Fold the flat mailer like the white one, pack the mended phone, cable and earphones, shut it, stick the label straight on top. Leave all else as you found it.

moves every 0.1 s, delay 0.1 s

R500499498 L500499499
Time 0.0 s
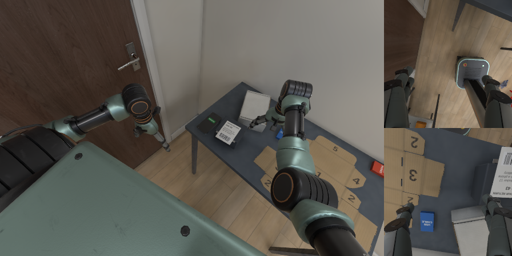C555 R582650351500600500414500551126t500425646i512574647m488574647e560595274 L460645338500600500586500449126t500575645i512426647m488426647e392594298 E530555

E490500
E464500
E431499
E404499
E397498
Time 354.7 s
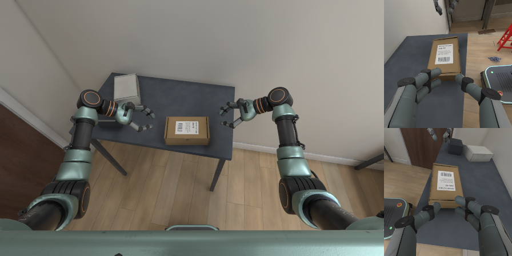C555 R536642367425564516501478597027t500477646i512521646m488521647e574618279 L453642363575564513498522402026t500523646i512479647m488479646e417617276 E500555

hold
hold
hold
hold
L500498499
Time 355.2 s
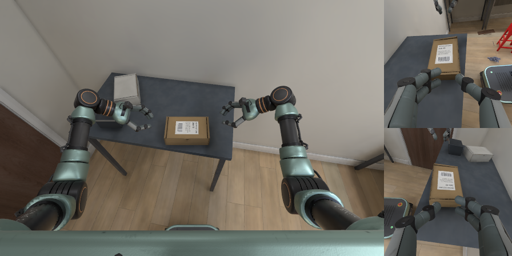C555 R536642367425564516501478597026t500478646i512521646m488521647e576617279 L453642362576564513498522402026t500523646i512479647m488479646e415616276 E500555

L500498498
hold
hold
hold
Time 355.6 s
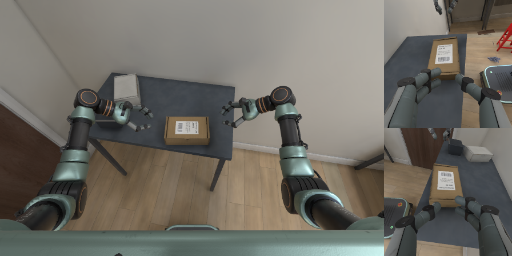C555 R536642367425564516501478597026t500478646i512521646m488521647e576617279 L453642362576564513498522402026t500523646i512479647m488479646e415616276 E500555

hold
hold
hold
hold
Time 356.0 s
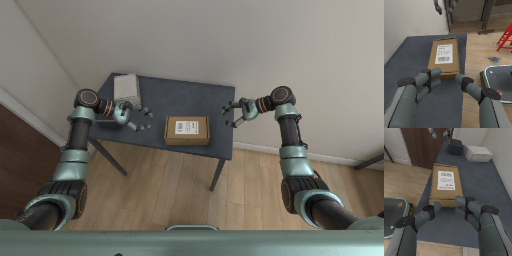C555 R536642367425564516501478597026t500478646i512521646m488521647e576617279 L453642362576564513498522402026t500523646i512479647m488479646e415616276 E500555

R500499499
hold
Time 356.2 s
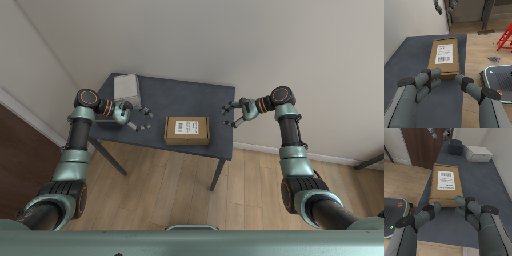C555 R536642367425564516501478597026t500478646i512521646m488521647e576617279 L453642362576564513498522402026t500523646i512479647m488479646e415616276 E500555

hold
hold
hold
hold
hold
R500499499
done
